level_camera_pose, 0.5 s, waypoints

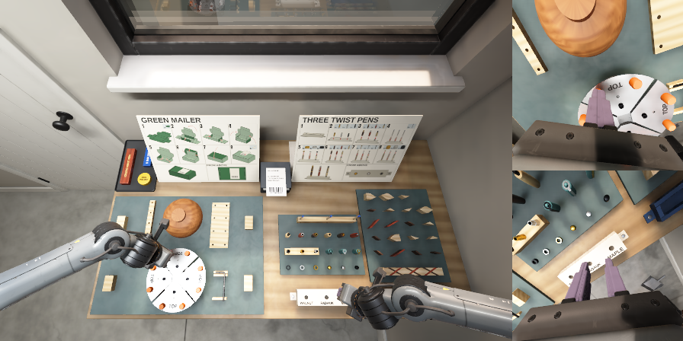R 280 831 -96, 0 100 0, 89 0 -46, 27. L -307 863 30, 0 100 0, 87 0 -50, 0. Base. Head 0 69. Camera 1812, 0 93 36, 100 0 0
R570708226500600500589500454027 L423716258500600500587500450000 B500500500 E500500

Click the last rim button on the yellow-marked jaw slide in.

L425713257500600500587500450000 E501499
